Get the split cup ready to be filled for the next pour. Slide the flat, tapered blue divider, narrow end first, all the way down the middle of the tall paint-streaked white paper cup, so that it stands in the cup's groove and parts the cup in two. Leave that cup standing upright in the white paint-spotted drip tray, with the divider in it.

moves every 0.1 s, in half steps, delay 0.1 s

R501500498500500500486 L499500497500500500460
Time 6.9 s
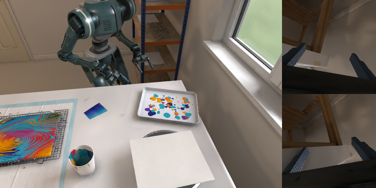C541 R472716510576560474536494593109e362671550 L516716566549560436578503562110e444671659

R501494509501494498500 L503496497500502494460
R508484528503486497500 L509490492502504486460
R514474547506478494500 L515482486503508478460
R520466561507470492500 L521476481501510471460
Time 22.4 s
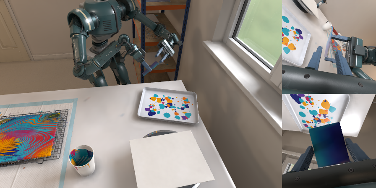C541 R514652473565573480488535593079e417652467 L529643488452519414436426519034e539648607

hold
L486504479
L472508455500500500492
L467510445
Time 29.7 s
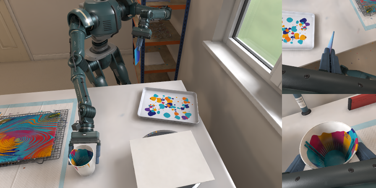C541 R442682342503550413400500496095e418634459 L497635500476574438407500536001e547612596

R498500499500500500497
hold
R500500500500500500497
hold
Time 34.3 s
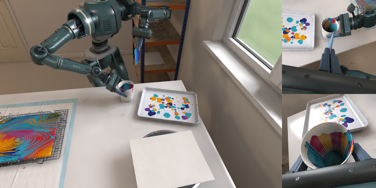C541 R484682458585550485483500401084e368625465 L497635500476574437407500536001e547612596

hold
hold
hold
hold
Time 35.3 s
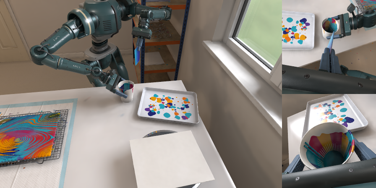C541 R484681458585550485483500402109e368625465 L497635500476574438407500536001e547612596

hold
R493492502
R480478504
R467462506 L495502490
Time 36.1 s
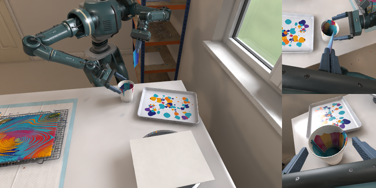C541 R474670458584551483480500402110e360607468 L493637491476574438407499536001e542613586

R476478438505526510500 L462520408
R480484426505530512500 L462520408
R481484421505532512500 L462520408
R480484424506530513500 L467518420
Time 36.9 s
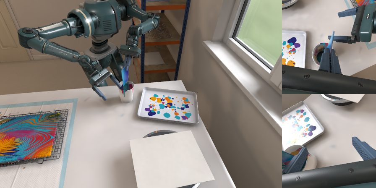C541 R464662429562566457443501418110e361604468 L480644459476575438407499536001e521614562

R496496486
hold
hold
hold
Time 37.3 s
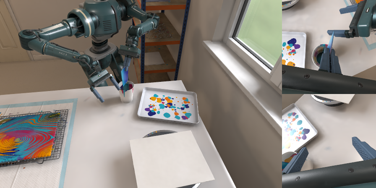C541 R464661426559567455439501421110e361605468 L480644459476574438407500536001e521614562

L501512498500492500500
L501526496500486500500
L501542496500484500500
L503552497500484500500
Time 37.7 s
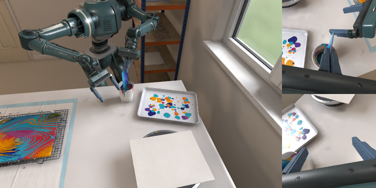C541 R464661426559567455439501421110e361605468 L481649458481574436404499528001e521616562

L503560497500490500500
L501560498500496500500
L500552500
L500540500
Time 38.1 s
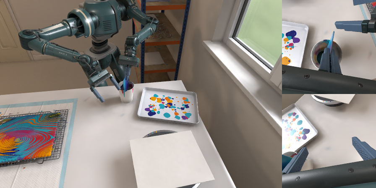C541 R464661426559567455439501421110e361605468 L481661458484574435403499523001e520621562

L500522500
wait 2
L499500502
L498504499501500498500
L498510499499500497500
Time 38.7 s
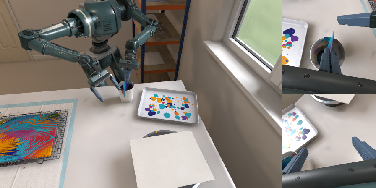C541 R464661426559567455439501421110e361605468 L481664458484574435403499523001e520623562

L498512499
L500512500
L498510499
L498510499
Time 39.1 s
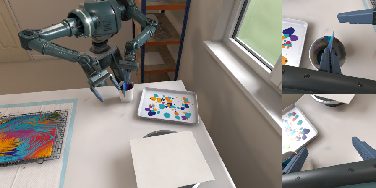C541 R464661426559567455439501421110e361605468 L481667458484574435403500523001e519624562

L500510500
L500512500
L500512500
L500512500
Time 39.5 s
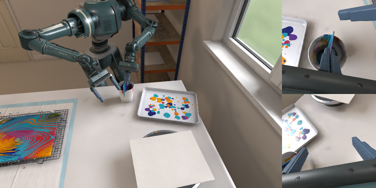C541 R464661426559567455439501421110e361605468 L480669458484574435403500524001e519626562

L500512500
L500512500
L500510500
L500510500
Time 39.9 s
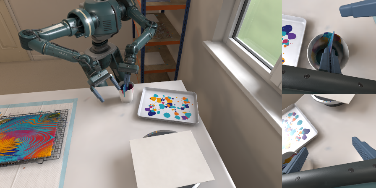C541 R464661426559567455439501421110e361605468 L480672458484574435403500524001e518627562

L500510500
L500512500
L500514500
L500500500
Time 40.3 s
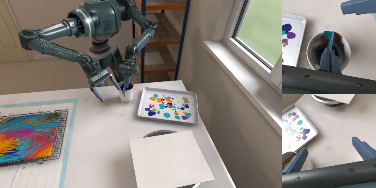C541 R464661426559567455439500421110e361605468 L480673458484574435403500524001e518628562

hold
L501500498
hold
hold
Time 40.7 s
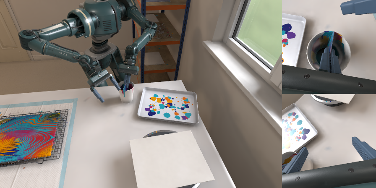C541 R464661426559567455439501421110e361605468 L480673458484574435403500524001e518627562

hold
L500500500500500500519
hold
hold
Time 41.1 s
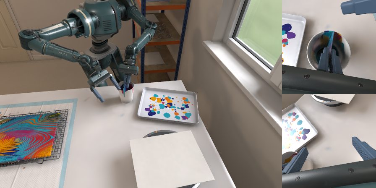C541 R464661426559567455439501421110e361605468 L480673458484574435403500524014e518627562

hold
L500494500500500500504
L501480504
L503466509498500499540
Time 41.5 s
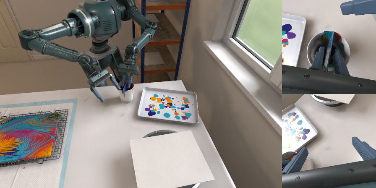C541 R464661426559567455439501421110e361605468 L480671458484574435403500524024e519627562

L506456514496500501540
L505458518493500502540
L505472518484498503540
L505490516475498507540
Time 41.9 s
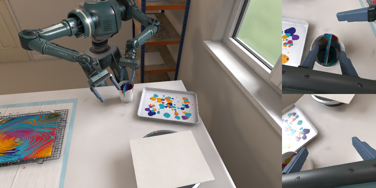C541 R464661426559567455439501421110e361605468 L481663462484569430403501523060e525624566

L505502516472500508540
L505504516473500506540
L502504513477500505532
L501502509486500504500
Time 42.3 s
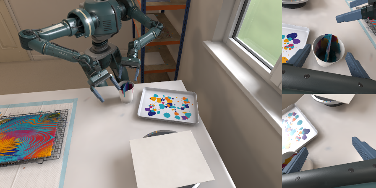C541 R464661426559567455439501421110e361605468 L482663465481554418403500523096e530633575

L501500504493500502500
hold
hold
L497518495500500500497
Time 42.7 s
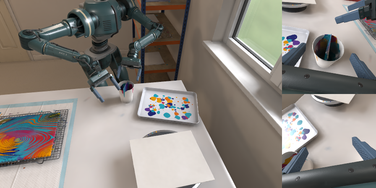C541 R464661426559567455439501421110e361605468 L482663466480551416403500523110e530635577

L495538488
L494554479
L491558474
L489552467
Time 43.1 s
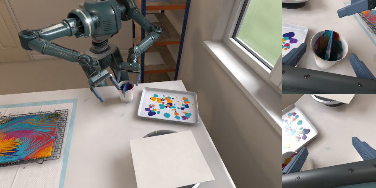C541 R464661426559567455439501421110e361605468 L481672463480551416403500523107e527639575

L491538463500500500497
L492524466e473496472
L493514475500500500497
L497506484
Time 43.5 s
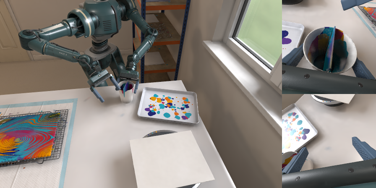C541 R464661426559567455439501421110e361605468 L479680455480551416403500523101e519641569

L499502496500500500497
hold
L500500500500498500497
hold
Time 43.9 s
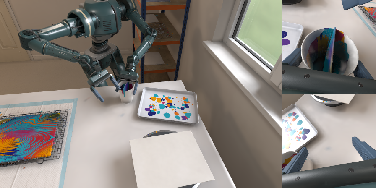C541 R464661426559567455439501421110e361605468 L479680454480551416403500523095e519641568

L500498500500500500497
hold
L500500500500500500497
hold
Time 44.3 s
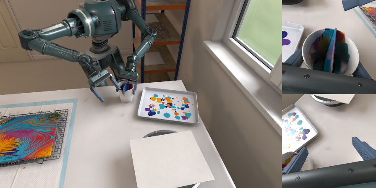C541 R464661426559567455439501421110e361605468 L479680454480551416403500523091e519641568

hold
L502478501
L506454500
L517436499500498500500
L530434499500496500500
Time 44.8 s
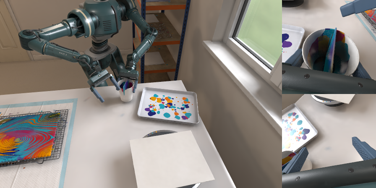C541 R464661426559567455439501421110e361605468 L480673454481551416403500523091e521637568

L558452497500492500500e529460509
L583478495500488500500
L602492495500486500500
L611498496500486500500
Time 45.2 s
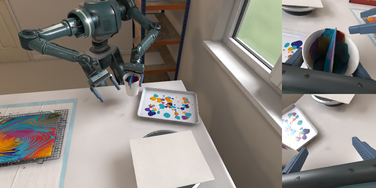C541 R464661426559567455439501421110e361605468 L491665454486551415401500517090e526632570

L611500496500486500500
L606502496500486500500
L606504496500486500500e512484508
L604510496500488500500e506488502
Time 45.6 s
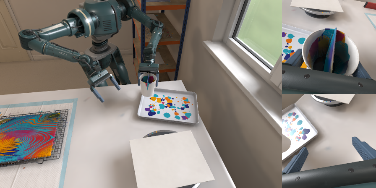C541 R464661426559567455439501421110e361605468 L518665453496551414400500505090e531628573

L589526497500490500500e497504497
L572544498500492500500e487520494
L553550498e482526490
L539544498500498500500
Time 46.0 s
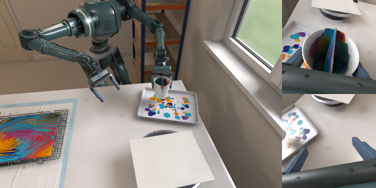C541 R464661426559567455439501421110e361605468 L536672452502551414400500498090e528631572

L520524498
L506508500
hold
hold
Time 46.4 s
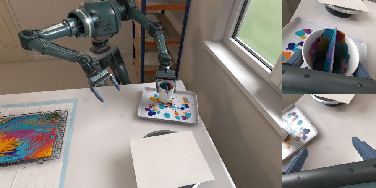C541 R464661426559567455439501421110e361605468 L540676452502551414400500497090e527633571

hold
L500504500
L500508500
L498512499
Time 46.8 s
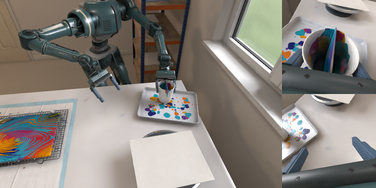C541 R464661426559567455439501421110e361605468 L540677452502551414400500497090e527634571

L498512499
L500510500
L500510500
L500500500
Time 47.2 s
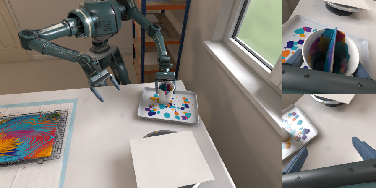C541 R464661426559567455439501421110e361605468 L540679452502551414400500497091e525635571

hold
hold
L500500500500500500497
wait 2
L500500500500500500520
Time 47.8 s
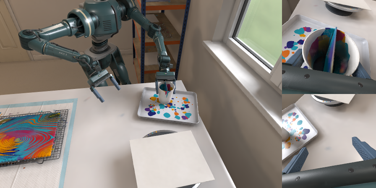C541 R464661426559567455439501421110e361605468 L540679452502551414400500497090e525635571

hold
hold
hold
hold
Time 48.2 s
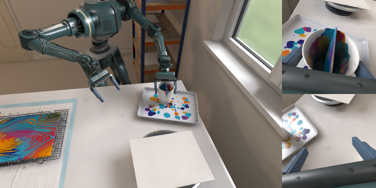C541 R464661426559567455439501421110e361605468 L540679452502551414400500497110e525635571

hold
L500496506
L501490523
L502480545
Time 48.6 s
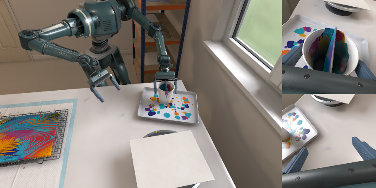C541 R464661426559567455439501421110e361605468 L540678454502551414400500497110e528634573

L503468564500498500500
L500458573e560482580
L497444568500500500500
L498430565
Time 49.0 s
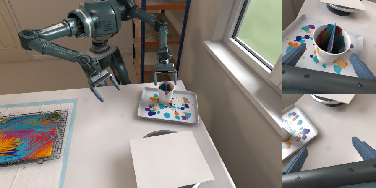C541 R464661426559567455439501421110e361605468 L540669468503551414400500497110e541630589

L499420563
L498426560
L499436550
L499452535
